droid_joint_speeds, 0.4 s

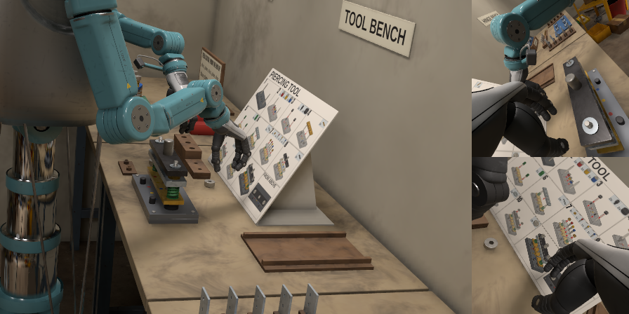R joints 13 17 -31 99 5 -66 26, 453 -139 933, 0 0 -100, 99 16 0, 42, tips 15 19 124, 24 75 125, 7 76 125. L joints 52 29 -78 102 61 -52 -10, 371 3 998, 0 -1 -100, -21 98 -1, 42, tips 15 -18 124, 24 -75 125, 7 -75 125. Torso joints 489. Base. Camera -370 -1679 1520, 46 83 -31, 89 -44 12

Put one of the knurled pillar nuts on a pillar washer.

[0.33, -0.41, -0.50, -0.70, -0.41, 0.15, 0.63, 0.57, 0.000, 0.000, 0.000, 0.000, 0.000, 0.000, 0.000, 0.000, 0.000, -0.14, 0.42, 0.11, -0.16, 0.15, 0.29, -0.16, 0.57, 0.000, 0.000, 0.000, 0.000, 0.000, 0.000, 0.000, 0.000, 0.000, 0.000, 0.000, 0.000, 0.000]
